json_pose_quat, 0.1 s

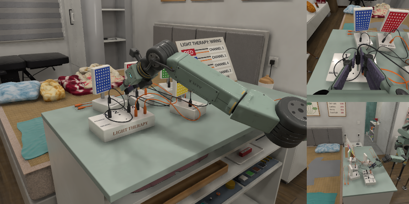R 857 479 1009, 82 0 -58, 2 -100 2, 12. Base. Camera 135 907 1272, 74 -57 -36, -61 -80 1
{"arm": {"position": [0.857, 0.479, 1.009], "rotation": [0.006, 0.888, 0.014, 0.459], "gripper": 0.012}, "base": [0.000, 0.000, 0.000]}

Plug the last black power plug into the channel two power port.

{"arm": {"position": [0.888, 0.493, 0.992], "rotation": [0.029, 0.859, -0.022, 0.511], "gripper": 0.000}}
